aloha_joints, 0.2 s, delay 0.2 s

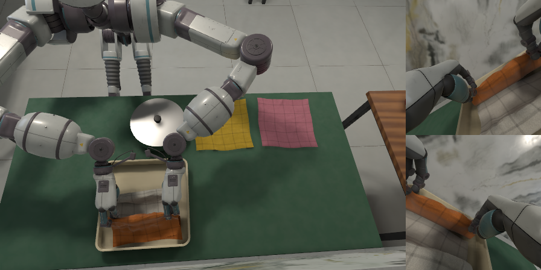R joints 134 24 -109 103 27 -72 101, 878 50 878, 45 -1 -89, 89 -2 45, 0, tips 14 61 150, 28 57 153, 6 80 153. L joints -42 123 65 111 22 -49 88, 873 257 877, 45 0 -89, -89 2 -45, 0, tips 24 -65 149, 30 -84 154, 6 -52 150. Torso joints 290. Base. Camera 1025 309 1850, -42 8 -90, 8 100 5
[-0.732, 2.148, 1.136, 1.935, 0.390, -0.853, 1.538, 0.00, 0.024, -0.065, 0.149, 0.030, -0.084, 0.154, 0.006, -0.052, 0.150, 2.341, 0.412, -1.909, 1.793, 0.468, -1.262, 1.767, 0.00, 0.014, 0.061, 0.150, 0.028, 0.057, 0.153, 0.006, 0.080, 0.153, 0.290, 0.000, 0.000, 0.000]

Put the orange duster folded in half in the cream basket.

[-0.785, 2.118, 1.146, 1.982, 0.252, -0.874, 1.622, 0.00, 0.025, -0.080, 0.141, 0.030, -0.068, 0.149, 0.007, -0.051, 0.149, 2.313, 0.410, -1.928, 1.835, 0.382, -1.321, 1.819, 0.00, 0.024, 0.083, 0.140, 0.029, 0.041, 0.145, 0.006, 0.073, 0.151, 0.290, 0.000, 0.000, 0.000]
